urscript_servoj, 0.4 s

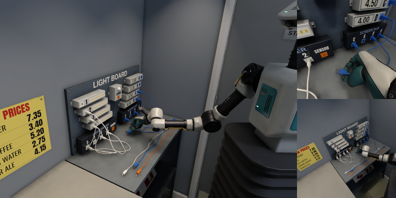R joints 16 19 69 -14 -45 96, 565 -458 34, 56 16 -81, 25 -97 -2, 4, tips 15 33 124, 16 59 125, 6 45 62, -10 42 56, -22 41 51. Torso joints 457. Base. Camera 556 630 701, -8 -92 -38, -100 6 6
servoj([0.2740, 0.3352, 1.1973, -0.2395, -0.7899, 1.6682])
rq_move(245)
set_thumb([0.015, 0.033, 0.124])
set_index([0.016, 0.059, 0.125])
set_middle([0.006, 0.045, 0.062])
set_ring([-0.010, 0.042, 0.056])
set_little([-0.022, 0.041, 0.051])
set_torso([0.457])
set_base([0.000, 0.000, 0.0000])

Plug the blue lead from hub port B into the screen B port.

servoj([0.2759, 0.3359, 1.2009, -0.2375, -0.7933, 1.6654])
rq_move(255)
set_thumb([0.016, 0.047, 0.120])
set_index([0.018, 0.045, 0.120])
set_ring([-0.010, 0.044, 0.055])
set_little([-0.021, 0.041, 0.051])
